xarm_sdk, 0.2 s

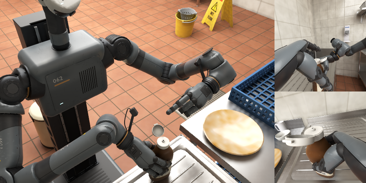R 511 95 104, 17 70 -69, 97 -25 -1, 44, tips 17 16 124, 26 76 125, 6 77 124, -15 75 121. L 455 190 233, -33 -67 -66, -50 72 -48, 71, tips 17 13 122, 29 -105 124, 6 -44 75, -13 -40 67. Camera 836 -280 840, -58 47 -67, 63 78 1
right.set_servo_cartesian([511.2, 94.5, 104.3, -179.5, -46.3, 75.4])
right.set_gripper_position(393)
right.move_thumb(17.4, 15.9, 123.6)
right.move_index(26.2, 76.4, 124.6)
right.move_middle(5.6, 77.2, 124.4)
right.move_ring(-15.1, 75.4, 121.1)
left.set_servo_cartesian([455.3, 189.8, 233.1, -144.1, -34.8, -167.7])
left.set_gripper_position(628)
left.move_thumb(16.8, 12.9, 121.9)
left.move_index(28.9, -104.9, 123.8)
left.move_middle(5.6, -44.0, 75.3)
left.move_ring(-13.1, -40.4, 66.7)

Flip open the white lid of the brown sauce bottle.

right.set_servo_cartesian([511.0, 94.2, 104.9, -179.5, -46.3, 75.3])
right.set_gripper_position(408)
right.move_thumb(17.4, 15.5, 123.6)
right.move_index(26.2, 78.0, 124.6)
right.move_middle(5.6, 78.7, 124.4)
right.move_ring(-15.1, 76.1, 121.0)
left.set_servo_cartesian([461.1, 222.3, 249.7, -144.2, -34.8, -167.7])
left.move_thumb(16.8, 12.6, 122.0)
left.move_index(29.1, -104.9, 124.2)
left.move_middle(5.6, -43.9, 75.2)
left.move_ring(-12.9, -39.6, 66.9)
